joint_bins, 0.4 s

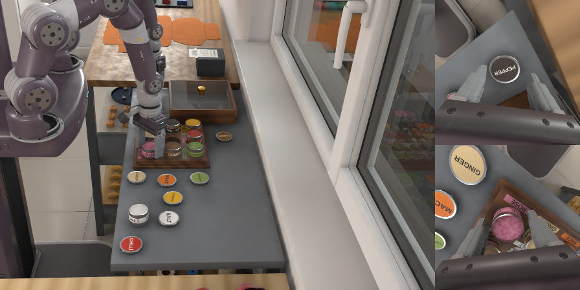R joints -28 20 38 106 1 17 -17, 338 -38 46, -1 0 -100, -70 71 1, 68. L joints 35 27 32 104 0 16 -80, 338 381 35, 0 0 -100, 70 71 0, 70. Torso joints 691. Base. Camera 376 -1296 893, 11 83 -55, 99 -9 6

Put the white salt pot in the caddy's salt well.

128 118 123 134 128 138 128 186 128 128 128 128 128 128 128 190 128 128 128 128
